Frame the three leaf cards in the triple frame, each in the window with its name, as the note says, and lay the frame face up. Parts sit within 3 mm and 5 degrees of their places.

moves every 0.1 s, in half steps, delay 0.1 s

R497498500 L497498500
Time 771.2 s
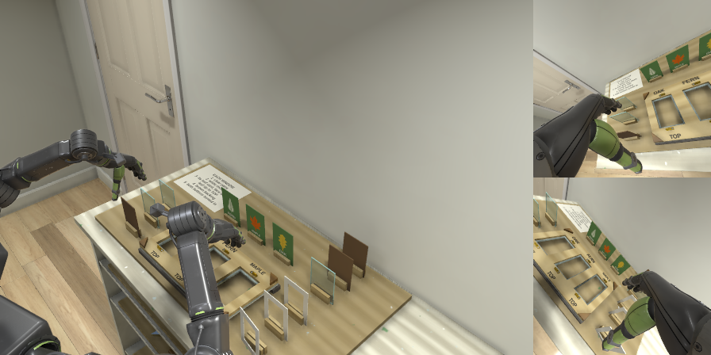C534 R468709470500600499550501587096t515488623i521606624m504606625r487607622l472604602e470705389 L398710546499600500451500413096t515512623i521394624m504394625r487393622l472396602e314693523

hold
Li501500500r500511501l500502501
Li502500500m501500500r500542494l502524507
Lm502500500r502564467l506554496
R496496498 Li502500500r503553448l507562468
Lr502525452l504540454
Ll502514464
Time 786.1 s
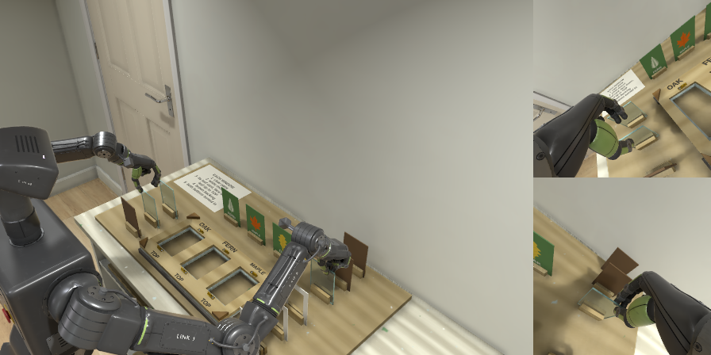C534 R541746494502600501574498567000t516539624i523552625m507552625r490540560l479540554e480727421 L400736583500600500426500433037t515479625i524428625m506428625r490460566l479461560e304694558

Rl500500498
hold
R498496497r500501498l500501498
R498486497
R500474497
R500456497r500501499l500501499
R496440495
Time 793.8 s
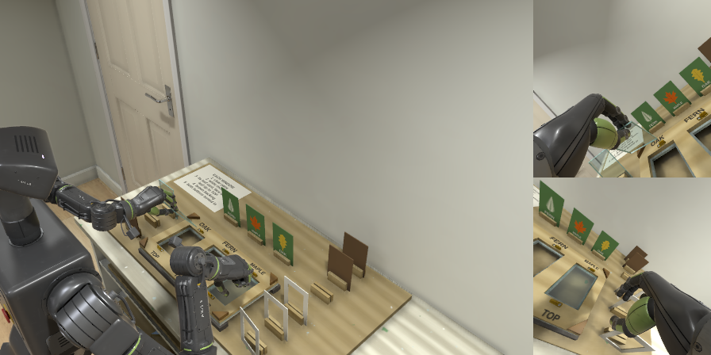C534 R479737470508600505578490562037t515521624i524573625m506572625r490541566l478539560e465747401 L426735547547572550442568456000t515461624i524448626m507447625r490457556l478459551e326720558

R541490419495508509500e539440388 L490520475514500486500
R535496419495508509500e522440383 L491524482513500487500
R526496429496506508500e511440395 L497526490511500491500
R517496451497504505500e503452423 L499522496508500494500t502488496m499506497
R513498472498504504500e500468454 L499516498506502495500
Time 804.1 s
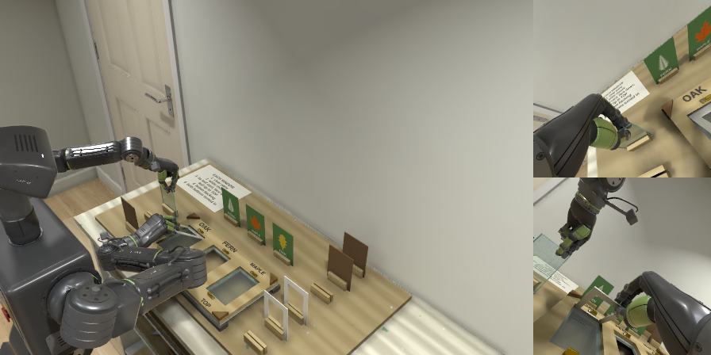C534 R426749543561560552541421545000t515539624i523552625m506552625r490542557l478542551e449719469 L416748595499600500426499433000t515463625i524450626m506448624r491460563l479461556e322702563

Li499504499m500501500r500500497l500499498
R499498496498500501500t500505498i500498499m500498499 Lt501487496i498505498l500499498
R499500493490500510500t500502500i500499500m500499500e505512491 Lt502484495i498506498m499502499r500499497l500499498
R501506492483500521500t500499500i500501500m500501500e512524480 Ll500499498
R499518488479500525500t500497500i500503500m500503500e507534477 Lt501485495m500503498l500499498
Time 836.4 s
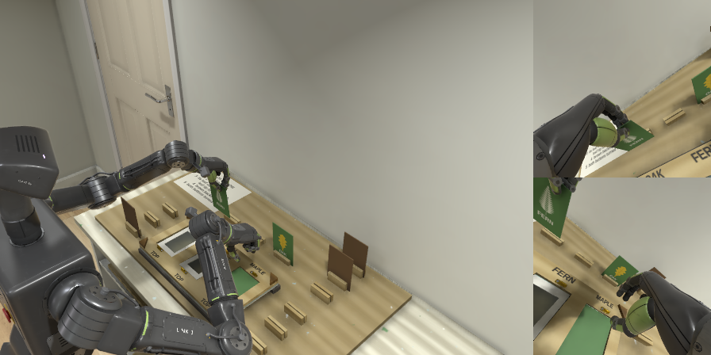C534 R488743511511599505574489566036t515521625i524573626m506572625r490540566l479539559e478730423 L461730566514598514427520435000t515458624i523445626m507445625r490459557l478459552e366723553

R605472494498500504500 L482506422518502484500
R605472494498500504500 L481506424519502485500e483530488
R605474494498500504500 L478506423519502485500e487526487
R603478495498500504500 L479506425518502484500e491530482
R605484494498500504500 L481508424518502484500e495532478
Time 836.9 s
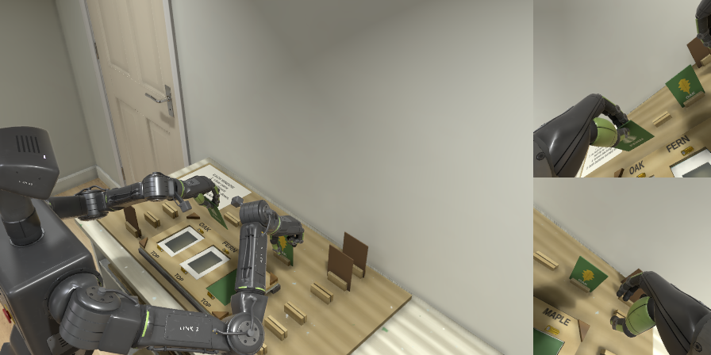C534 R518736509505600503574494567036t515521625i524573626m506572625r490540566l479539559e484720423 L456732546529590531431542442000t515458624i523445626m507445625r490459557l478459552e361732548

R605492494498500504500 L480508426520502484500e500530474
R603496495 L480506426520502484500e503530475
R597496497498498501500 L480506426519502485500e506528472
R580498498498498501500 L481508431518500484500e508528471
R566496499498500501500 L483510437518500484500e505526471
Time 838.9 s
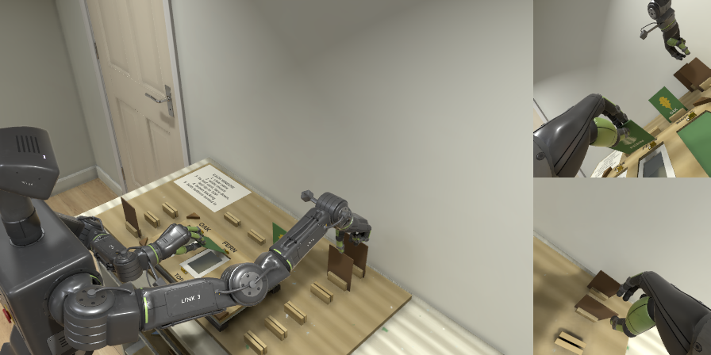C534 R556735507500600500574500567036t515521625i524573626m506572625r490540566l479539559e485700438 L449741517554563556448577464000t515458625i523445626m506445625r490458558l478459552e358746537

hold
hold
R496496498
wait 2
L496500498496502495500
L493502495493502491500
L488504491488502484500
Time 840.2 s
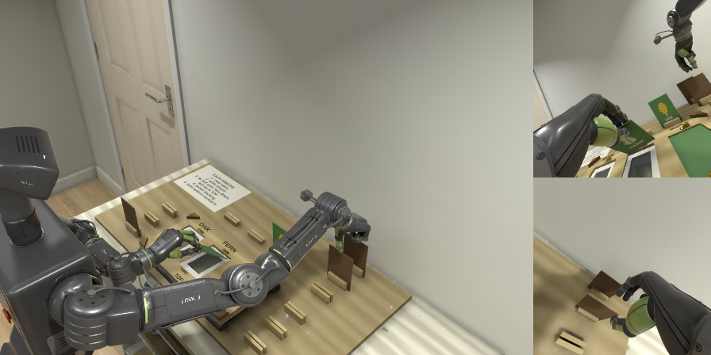C534 R555735507500600500574500567036t515521625i524573626m506572625r490540566l479539559e485700438 L446744513567560544462579451000t515458625i523445626m506445625r490458558l478459552e350749535

L496510498495500494500
L500514500
L501510502
L504504505
L505500506
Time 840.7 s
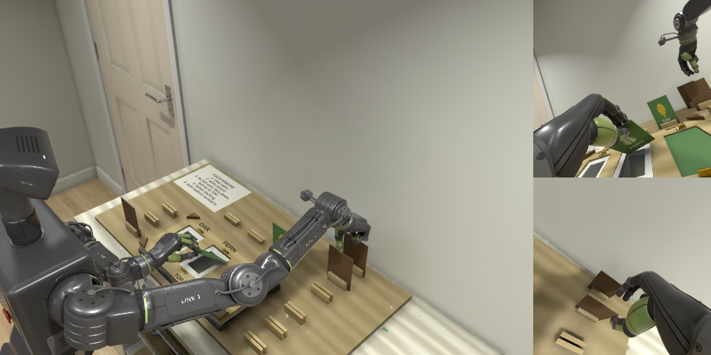C534 R555735507500600500574500567036t515521625i524573626m506572625r490540566l479539559e485700438 L446747513570558542465579449000t515458625i523445626m506445625r490458558l478459552e349750535

L504498505
L502498503
L502498503
hold
hold
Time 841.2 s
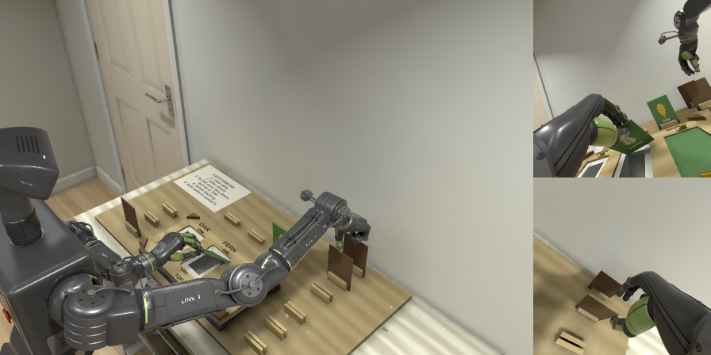C534 R555735507500600500574500567036t515521625i524573626m506572625r490540566l479539559e485700438 L448747514570558542465579449000t515458625i523445626m506445625r490458558l478459552e349749535

hold
hold
L494496499
L492494496
L496492498505502503500
L498490501510502510500
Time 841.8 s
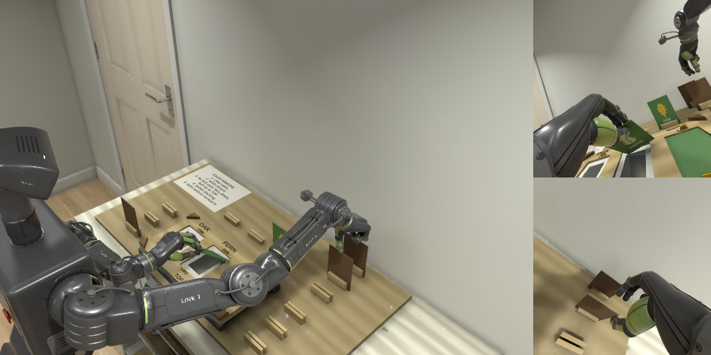C534 R555735508500600500574500567036t515521625i524573626m506572625r490540566l479539559e485700438 L447746514569558543464579451000t515458625i523445626m506445625r490458558l478459552e349749535

L501488504518500516500e520486512
L504486505523500520500e526484513
L504486505522500518500e520488510
L501490504517500515500e516490508
L500492503513500510500
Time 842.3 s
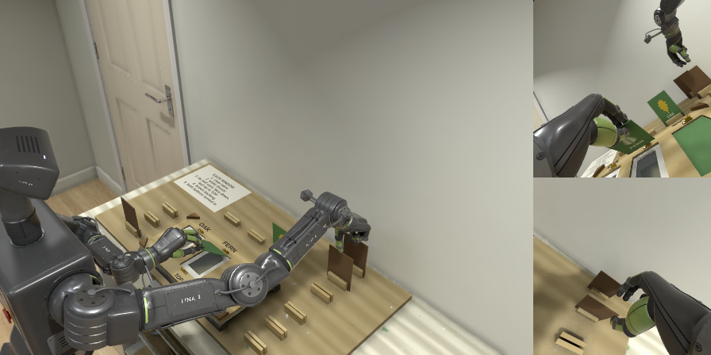C534 R556735508500600500574500567036t515521625i524573626m506572625r490540566l479539559e485700438 L448743516559560553451580465000t515458625i523445626m506445625r490458558l478459552e354746538

L498494501508500507500t500494498i499505498m500503499
hold
hold
hold
hold
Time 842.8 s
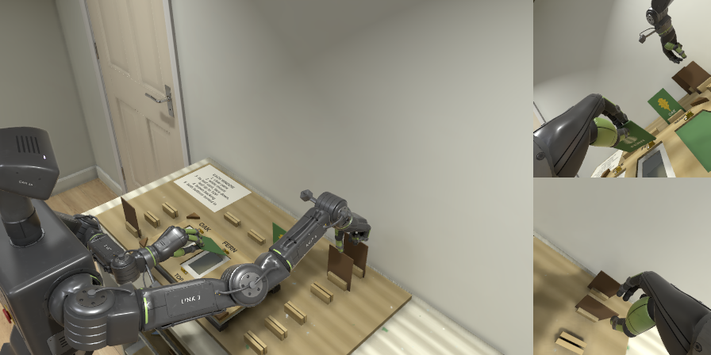C534 R555735507500600500574500567036t515521625i524573626m506572625r490540566l479539559e485700438 L448743516558560555448579468000t515459625i523446625m506445625r490458558l478459552e355746538

hold
R496506498t500506500i500494500m500495500 L497502500502498499500
R497516500 L499506498502496499500
R499528498 L499510498502494499500
R500536497t500505500i500494500m500495500 L499512498500494497500
R499536498t500504500i500494500 L499510498500494497500
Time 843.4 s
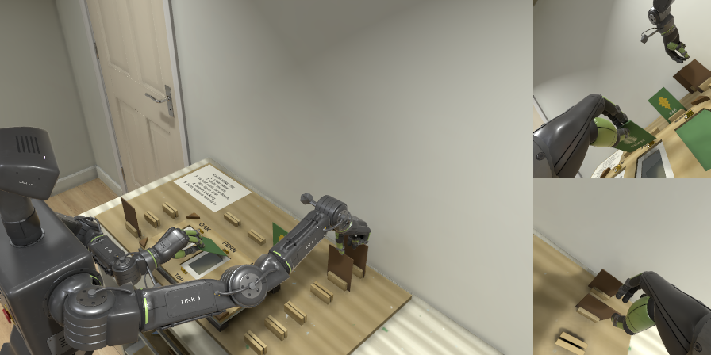C534 R556740507500600500574500567025t515527625i524567626m506567625r490540566l479539559e484702438 L448745516556559558450580467000t515459625i523446625m506445625r490458558l478459552e355747536

R497530500t500504500i500494500m500495500 L499510498
R496520498t500504500i499494500m500495500 L500512500502498499500
R496512498t500505500i499494500m500495500 L500514500
Rt500505500i500494500m500495500 L501510494500500497500
R496498498t500505500i500494500m500495500 L503506490
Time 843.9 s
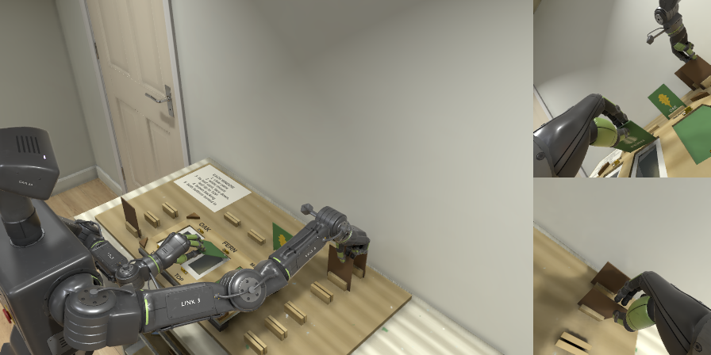C534 R556747507500600500574500567010t515533625i523557626m506560625r490540566l479539559e484705439 L449748516556558560452581466000t515459625i523446625m506445625r490458558l478459552e355749534

Rt500505500i500494500m500495500 L504502492499502496500
Rt500505500m500495500 L503498495496502495500
Rm500495500 L498500504494502492500
Rt500503499i499496499m500500499 L493502511490502487500e486494511
Rt500507498i499494498m500499499r500500499l500500499 L491504515491502489500
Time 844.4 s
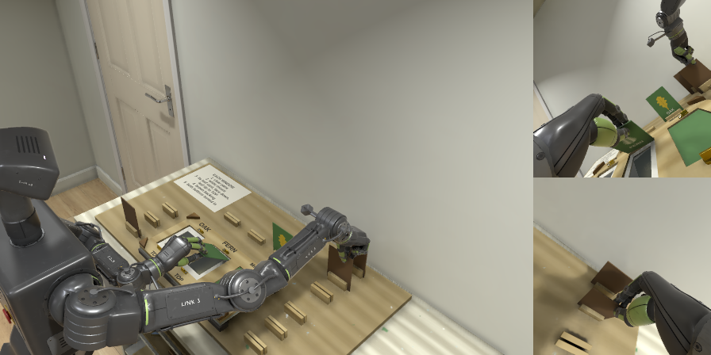C534 R556746507500600500574500567000t515538625i524553626m506553626r490540566l479539559e484705438 L450750516560557557457582464000t515459625i523446625m506445625r490458558l478459552e354749534

Rt500509497i499494498r500500497l501500497 L496504514494502492500
Rt500510497i499493498m500497499 Lt501493498i500503499
Rr500500497
Rr500500497l500500498
Rt501509497l500500498
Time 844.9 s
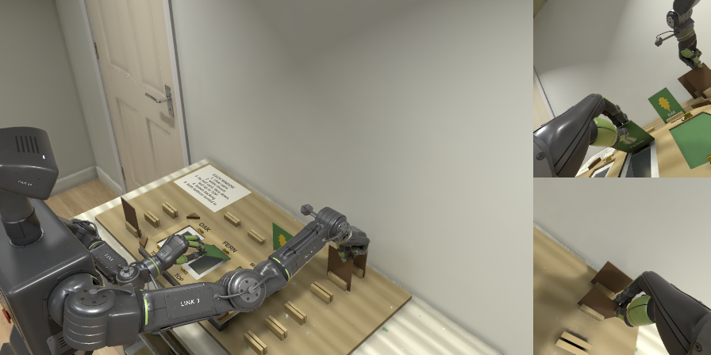C534 R556747507500600500574500567000t515538625i525551626m506553625r490540562l479539556e484704438 L449750517563556554460583461000t515458625i524446625m506445625r490458558l478459552e352748536

Rt501511496i498493498m500497499r500500497l500500498 L498500501498500501500t500495498i499503499m500503499
Rt501514495i497492497r500501497l501501498 L500502497490500510500t500498500i500501500m500501500
R497496500m500497498l501501498 L501508494480500520500t500501500i500499500m500499500
R497486500r500501498l500501498 L495516491475500527500t500503500i500497500m500497500
R496474498r500501498 L491526489475500527500t500505500i500494500m500494500
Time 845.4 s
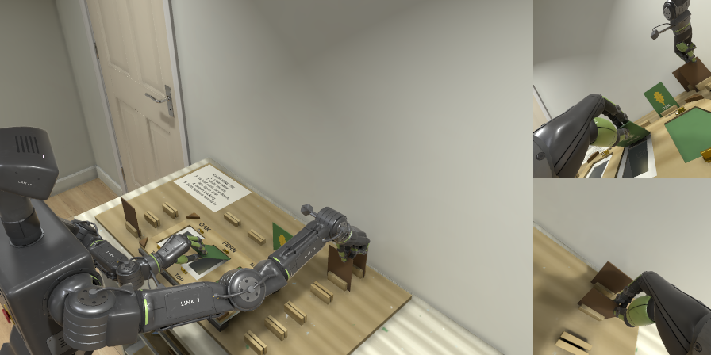C534 R556746508500600500574500567000t515538625i524552626m507552624r490541558l479540553e484704439 L449753516554570546450571451001t514460625i524444625m506444625r490458558l478459552e354749534

R496456498l500501499 L490532490475500527500t501518499i500484500m500483500r500502503l501502502e508500497
R493440498l500501499 L489536493475500527500t501518499i500485500m500485500r500503504l500501504
R482434496503502498500r500501499 L496528498475500527500r500501506
R468438492505502496500 L501520502475500527500t500506500m500497500r500500505l500500502
R449462487506500495500 L501506502480500523500l500500502
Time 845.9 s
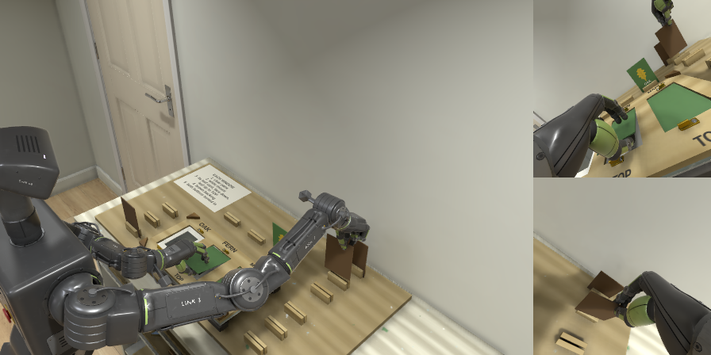C534 R553732507502600502575497566000t515539624i524551626m507553625r490542557l478541551e486703434 L447763514533590527435543438036t515479624i524428625m506427625r490460563l478460556e356749533

R433482486509500493500t503513496m499495498r499501499l500501499e508552435 L498500501482502522500r500500502
R422496482511500491500 L495498497484500518500r500500502l500500502
R415498483513500490500 L488498491486500514500l501501502
R412498483513502490500 L486498488489500511500
R412498483514502492500 L487496490493500508500
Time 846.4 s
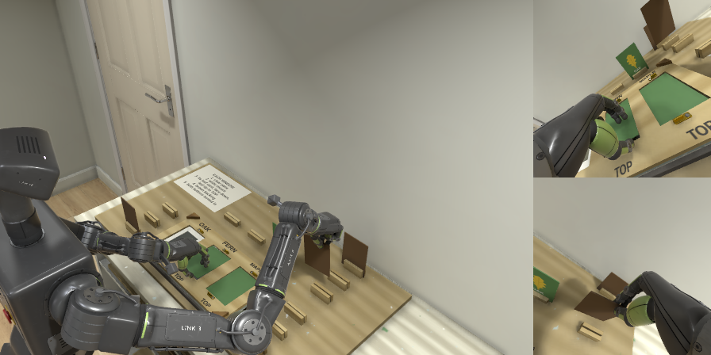C534 R533729503512599512574483565000t515539625i524551626m506554625r490543556l478542551e486718416 L445763512518597513429522433037t515479624i524428625m506428625r490460566l479461559e360749533

R412500483514500492500 L491484495497500505500e511492504
R414502484511500491500 L494470499e516488508
R414502484513500490500 L484456512498500501500e507484515
R414502484514500489500 L465446530498500501500
R416502484516502485500 L446450551498500504500
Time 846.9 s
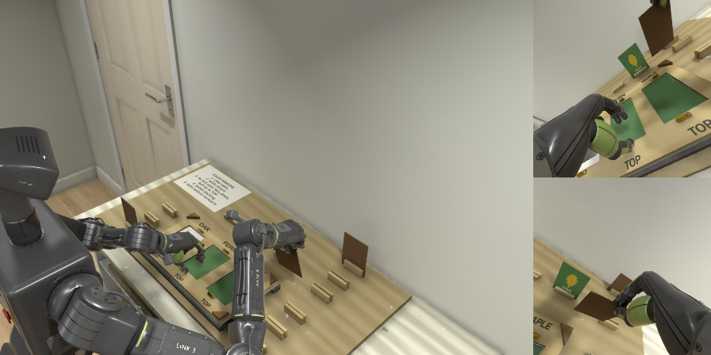C534 R510730499522594525572467561000t515539625i524551626m506554625r490543556l478542551e481728403 L441755515515598511428518433037t515479624i524428625m506428625r490460566l479461559e361746536

R414508484518502484500 L434462565497502505500
R416510484519502482500 L428468570497502505500
R422508485521502481500 L428472570497500505500e421468545
R422510485521502481500 L429472571497500505500e415460544
R424510484520502480500 L430472570497502505500
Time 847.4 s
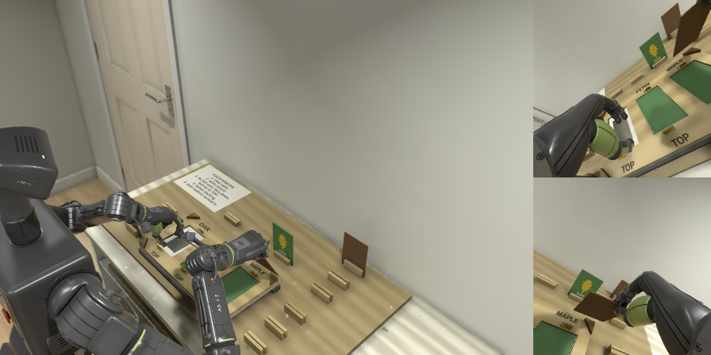C534 R489732495538583541565445551000t515539625i524551626m506554625r490543556l478542551e472740395 L422746534510599507427512433037t515479624i524428625m506428625r490460566l479461559e340738548

R425510483520500480500e455540475 L428470570497502505500
R426510484520500480500e450538476 L428470570496500508500
R439514487519502482500e450534476 L431472567496500508500
R457520491518502484500e456526473 L434474568497500505500
R474526493514502486500e466518473 L434478568497500505500
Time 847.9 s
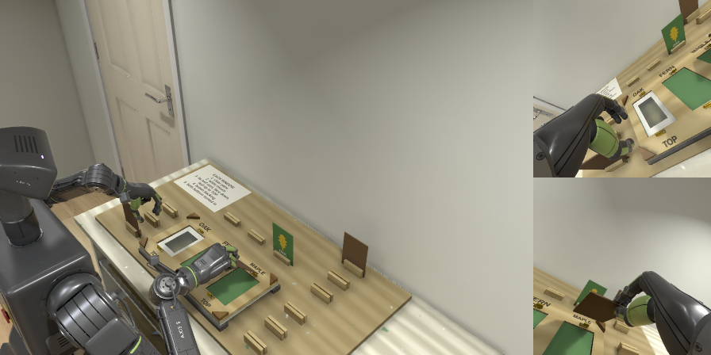C534 R471736492551566555554426539000t515539625i524551626m506554625r490543556l478542551e458750388 L403739554505600503426505433037t515479624i524428625m506428625r490460566l479461559e313722553

R488528494511502489500 L434484565497502505500
R496524495509500493500 L444488555497502505500
R498518497506500495500t504513495m500494497 L456492545498500504500
R500510497 L469496532500500503500
L479498519500500503500
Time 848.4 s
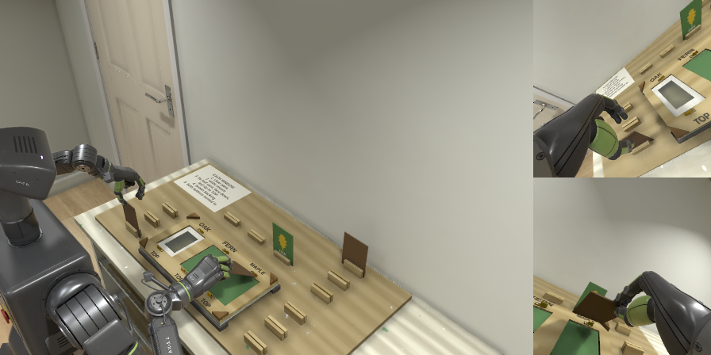C534 R469741492556559559549420533000t516539624i524551626m507554625r490543556l478542551e454751384 L388737569501600500426501433037t515479624i524428625m506428625r490460566l479461559e294701550

L491498507
L498496501500500500500
hold
hold
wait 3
R503498498 L501498494
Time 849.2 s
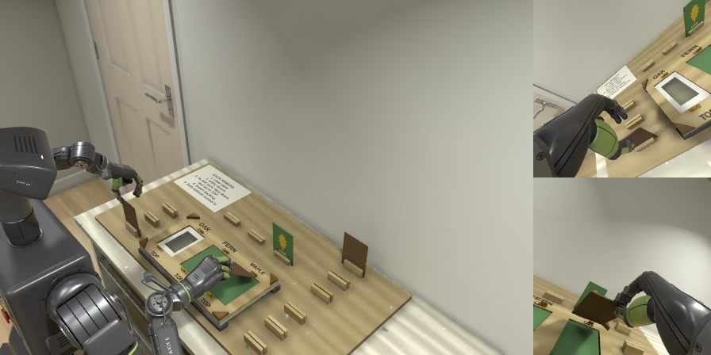C534 R470741492556559559549420533000t516539624i524551626m507554625r490543556l478542551e454751384 L387737570500600500426500433037t515479624i524428625m506428625r490460566l479461559e292699550

R505500496
L502498496
R502498496
hold
R500498497502500499500
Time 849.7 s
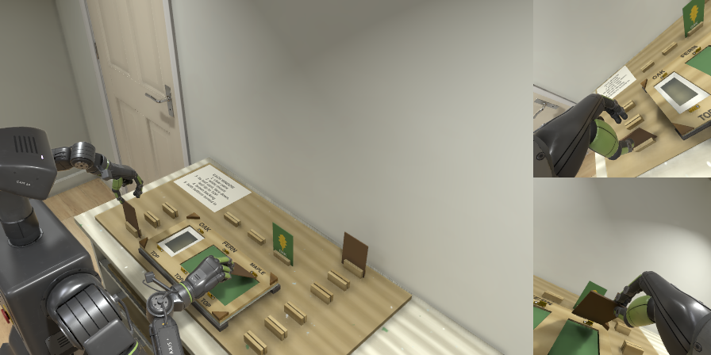C534 R470742491556559559549420533000t516539624i524551626m507554625r490543556l478542551e454751383 L387737570500600500426500433037t515479624i524428625m506428625r490460566l479461559e293699550

R499500498t503513496m499493497 L499502498t500495500i500505500m500505500
R499504498502502503500 L500508500
R499506498505506506500 L500518503500498500500t500495500i500505500m500505500
R499510498506506508500 L498532504t500495500i500505500m500505500
R497510500508506507500 L498536504502498499500t500496500i500505500m500505500
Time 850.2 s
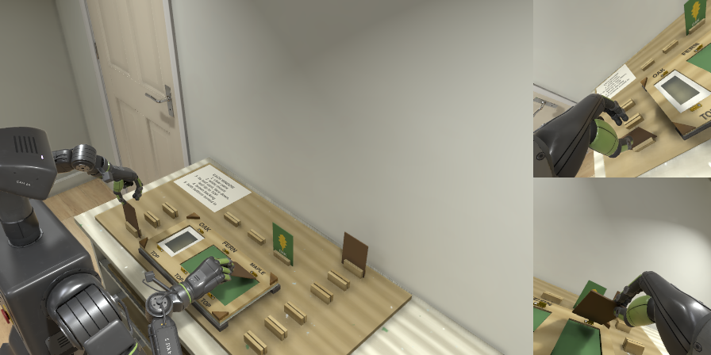C534 R470743492556559559553420529000t516539625i524551626m507553625r490543556l478542551e452753384 L387742570500600500426500433025t515473624i524433625m506433625r490460566l479461559e292701549

R499508498507506505500 L501532502t500496500i500505500m500505500
R499508498 L502526499t500496500i500505500m500505500
R500512497503502500500 L500518497t500496500i500505500m500505500
R501514494 L500508497t500495500i500505500m500505500
R505510491502502499500 L500502497t499495500i500506500m500505500
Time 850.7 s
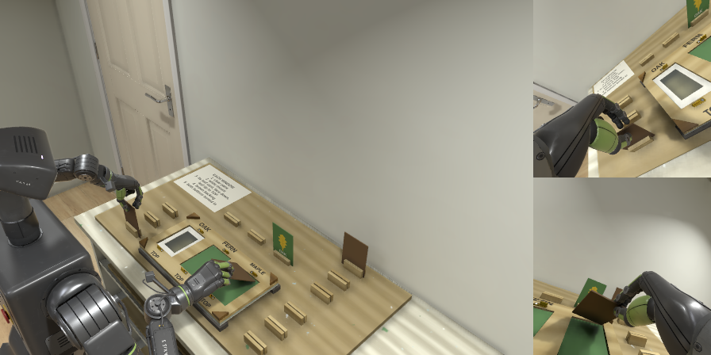C534 R470747492556558559556421525000t516539625i524551626m507553625r490543556l478542551e449754384 L387748571501600500427501432011t516467625i524441626m506441626r490460566l479461559e292704548

R507504489500502497500 Lt499495500i500506500m500505500
R507500489 Lt500495500i500506500m500506500
R502498496495500494500 Lt500495500i500505500m500505500
R497500505489502489500 Lt500499499i499501499m500501499
R494504512489502489500e502506522 Lt501494498i499503498m500502498r500500499
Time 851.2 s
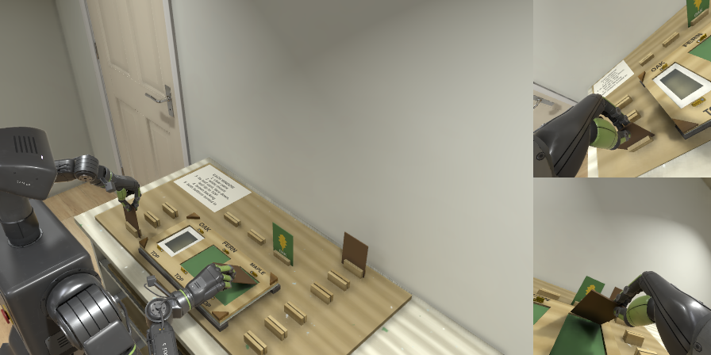C534 R471747491560557556552419527000t516539625i524551626m507553625r490543556l478542551e449754384 L387748571501600500427501432001t515463625i524448626m506447626r490460566l479461559e292704548

R497504512493502491500e504504518 Lt501490496i498504497m500503497r500500497l500500498
R501500507 Lt501488496i499505498m500505498
R501498502 Lr500500497l501500497
Lr500500497l501499497
R500500497
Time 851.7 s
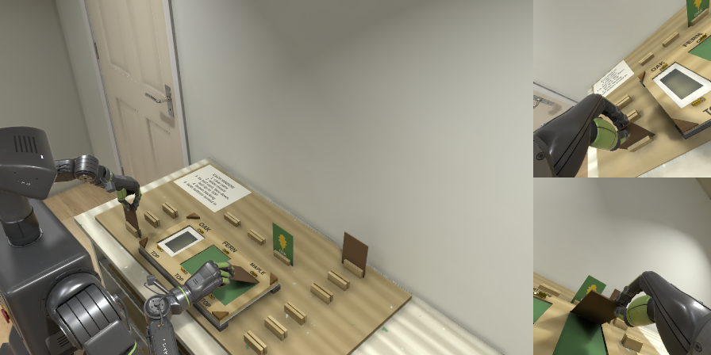C534 R471748493563556554548418530000t516539625i524551626m507553625r490543556l478542551e449755387 L387749571501600500427501432000t515462624i524448625m507448625r491460563l479461556e292704548

Rt504513496i498493498m499493496 Lr500500497l500500498
R500500497495500504500t502507498i499496499m499496498 Lr499500497l500500498
R504504492486500514500t500501500i500499500m500499500
R501512489479500525500t500498500i501505501m500502500 L500492497r500499497l500499498
R494526487475500527500t500496500i499503500m500504500 L500482497
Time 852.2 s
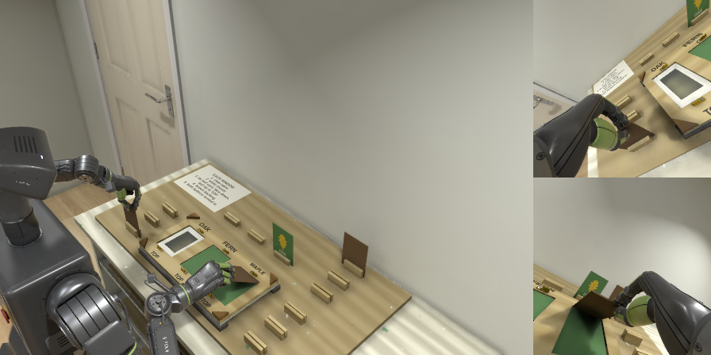C534 R470750492557567548556426537001t515537625i524551626m507554625r490543556l478542551e450755387 L387748571501600500427501432000t515462624i524448625m507448625r490460559l479460553e292704548

R494536489475500527500t500492499i500511500m500510500r500499502l500499501 L500468497
R495540491475500527500t500480499i501523498m500517500r500499504l500499503e507500515 L500452497r499499499l500499499
R498538494475500527500i500523498m500515500l501498506e512498521 L503440495
R503530500475500527500t500490499i500514498r500499506l501499504e512500529 L510436487502500499500
R504518502477500526500t500499500i499503500e513500536 L522450473505500496500m499505497r500499499l500499499
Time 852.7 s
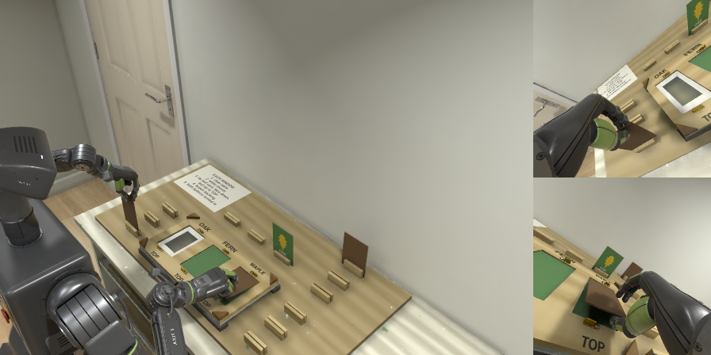C534 R469761490537588529572453551040t515517624i524574625m507571625r490541560l478540555e452755392 L388735570501600501427502432000t515462624i524448625m507448625r490458557l478459552e293700550

R504506499477500526500r500500503l501498503e515498539 L539472456509500493500
R500500497480500523500r500500502 L552488449513502490500
R495500494485500517500r500500502 L556496445513502490500
R491500489489500511500r500500502l500500502 L560498447514502489500
R491498489492500509500t499502500r500500502 L566498458514502486500
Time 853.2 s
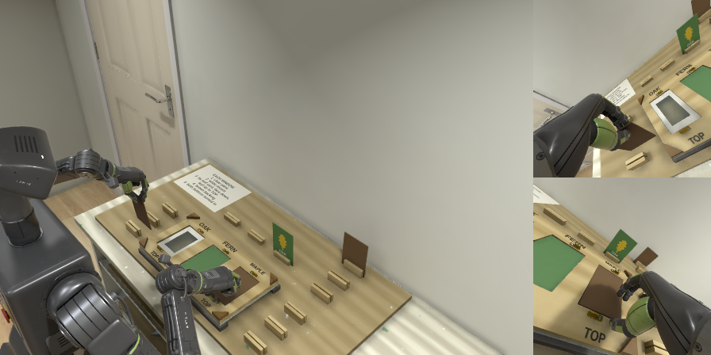C534 R468763489520597513578476557038t516519624i524573625m507572625r490541565l479538559e454755400 L402732558510599512426515434000t515462624i524448625m506448625r490458556l478458551e311717554

R493490491495500507500 L570500466514500486500
R495476494 L570502463514500486500
R505460503498500501500 L567502460516502485500
R523446520497498502500 L561504455518502484500
R541442536497498505500e538472561 L558504447518502484500
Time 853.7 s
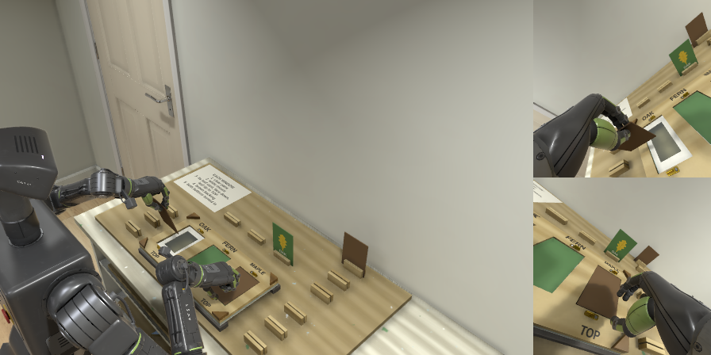C534 R469755490516598510579481559036t515521624i524573625m507572625r490541566l479539560e457753407 L422732547524594526429535439000t515462624i524448625m506448625r490458556l478458551e332731552

R556452552497496505500 L551504442518502484500
R567462562497496505500 L544504437519502482500
R568466566497496505500 L535506432519502482500e549536469
R568462566497496505500 L534504433521502481500e545532467
R566464565497496505500 L540504441521500481500e546530464
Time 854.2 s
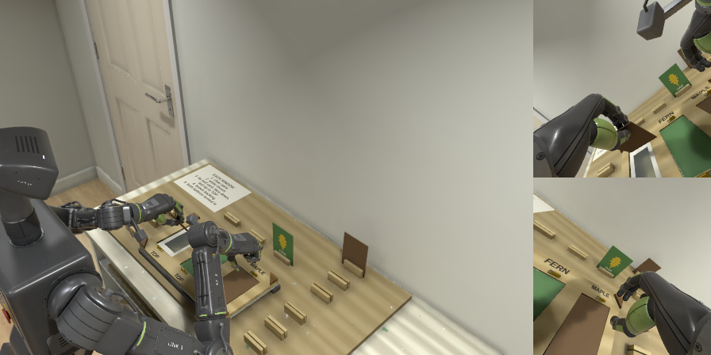C534 R487745507510599506578489562036t515521624i524573625m507572625r490541566l479539560e466743426 L435733531539582542435557449000t515462624i524448625m506448625r490458556l478458551e348742544

R568464566497496505500 L546506446519500482500e544526463
R568466566497496505500 L552506449519502482500e544520465
R566468565497494505500e525432554 L548510454518502484500e535516470
R565474563497496505500e529424546 L534516466516502485500e518514478
R559482555498498504500e517432545 L520522480514502486500e500510487
